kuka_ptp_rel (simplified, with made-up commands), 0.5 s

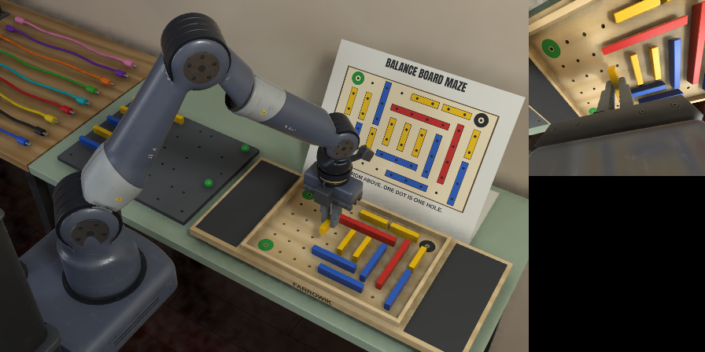R joints 40 42 86 0 53 -38, 416 -303 95, -1 1 -100, -4 -100 -1, 11. Torso joints 525. Base. Camera -458 -754 1130, 60 42 -68, 56 -83 -2

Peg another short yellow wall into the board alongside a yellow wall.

PTP_REL {A1 0.37, A2 0.92, A3 -0.88, A4 -0.55, A5 0.05, A6 -1.84}
GRIP(0.0)
